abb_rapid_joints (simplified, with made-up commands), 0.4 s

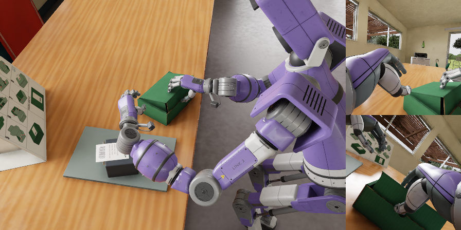R joints 51 15 -53 123 -29 -75 49, 513 21 855, 57 7 -82, 82 10 57, 50, tips 14 14 125, 21 79 125, 4 80 125, -13 80 122. L joints 59 38 -13 82 116 -55 -34, 592 171 909, 9 -85 -53, -76 28 -58, 34, tips 15 -22 124, 21 -71 125, 4 -71 125, -12 -72 122. Torso joints 350. Base. Camera 89 860 1737, 32 -61 -73, -88 -48 2
T_ROB_R: MoveAbsJ [51.5,14.5,-52.8,123.4,-28.9,-75.0,49.5], v10, fine, tool0;
T_ROB_R: g_MoveTo 50.4;
T_ROB_R: Set_thumb [14.4,14.1,124.8];
T_ROB_R: Set_index [20.9,79.4,125.3];
T_ROB_R: Set_middle [4.4,79.6,125.0];
T_ROB_R: Set_ring [-12.8,80.3,121.8];
T_ROB_L: MoveAbsJ [58.7,37.7,-12.8,81.7,116.4,-55.2,-33.6], v10, fine, tool0;
T_ROB_L: g_MoveTo 33.9;
T_ROB_L: Set_thumb [15.2,-22.1,124.2];
T_ROB_L: Set_index [21.2,-70.9,125.1];
T_ROB_L: Set_middle [3.9,-71.2,125.4];
T_ROB_L: Set_ring [-12.3,-71.7,121.8];
Set_torso [350.4];
Set_base [0.0,0.0,0.0];

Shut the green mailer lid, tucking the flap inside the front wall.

T_ROB_R: MoveAbsJ [49.8,13.9,-52.8,122.1,-28.6,-76.1,49.6], v60, fine, tool0;
T_ROB_R: g_MoveTo 48.6;
T_ROB_R: Set_thumb [15.1,14.6,124.4];
T_ROB_R: Set_index [21.1,75.8,124.7];
T_ROB_R: Set_middle [4.4,79.7,125.0];
T_ROB_R: Set_ring [-12.8,80.1,121.7];
T_ROB_L: MoveAbsJ [58.7,37.8,-12.9,82.0,116.2,-54.8,-32.8], v10, fine, tool0;
T_ROB_L: Set_thumb [15.2,-22.4,124.2];
T_ROB_L: Set_index [20.8,-71.0,125.9];
T_ROB_L: Set_middle [3.8,-71.3,125.5];
T_ROB_L: Set_ring [-12.3,-71.1,121.3];
